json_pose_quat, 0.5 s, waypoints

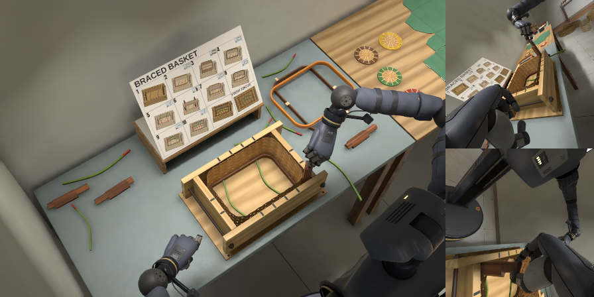R 460 -143 1008, 26 26 -93, -71 71 0, 8, tips 16 30 125, 15 62 126, 7 45 62, -11 43 56, -21 38 54. L 440 316 962, 14 -27 -95, -40 86 -31, 9, tips 18 -30 107, 18 -64 108, 6 -43 74, -10 -40 66, -22 -39 59. Base. Camera -32 555 2410, 42 -30 -86, -59 -81 0
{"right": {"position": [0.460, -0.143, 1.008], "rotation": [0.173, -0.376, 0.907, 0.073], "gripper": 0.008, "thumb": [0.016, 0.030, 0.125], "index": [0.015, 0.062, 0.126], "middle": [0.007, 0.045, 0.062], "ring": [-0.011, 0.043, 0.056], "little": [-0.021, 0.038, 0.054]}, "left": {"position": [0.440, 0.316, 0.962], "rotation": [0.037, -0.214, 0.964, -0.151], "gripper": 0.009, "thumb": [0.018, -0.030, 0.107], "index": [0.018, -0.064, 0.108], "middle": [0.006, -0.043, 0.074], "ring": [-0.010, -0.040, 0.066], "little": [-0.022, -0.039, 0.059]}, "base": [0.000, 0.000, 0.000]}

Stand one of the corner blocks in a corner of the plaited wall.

{"right": {"position": [0.457, -0.145, 0.926], "rotation": [0.172, -0.377, 0.907, 0.073], "gripper": 0.000, "thumb": [0.018, 0.048, 0.119], "index": [0.018, 0.045, 0.120], "ring": [-0.011, 0.044, 0.055], "little": [-0.020, 0.038, 0.054]}, "left": {"index": [0.017, -0.064, 0.108], "little": [-0.021, -0.039, 0.059]}}
